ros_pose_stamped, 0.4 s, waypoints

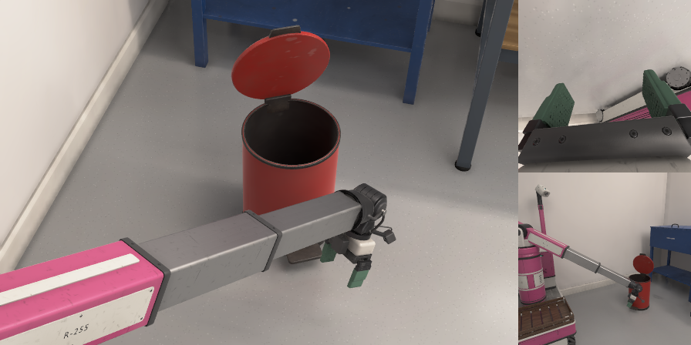R 364 815 206, -18 -41 -90, 75 -65 15, 94. Camera 487 -427 1835, -17 67 -73, 97 26 0
pose: {position: {x: 0.3642, y: 0.8146, z: 0.2059}, orientation: {x: 0.893, y: 0.388, z: -0.165, w: 0.155}}
gripper: {position: 0.0940}

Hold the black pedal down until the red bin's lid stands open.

finished: true
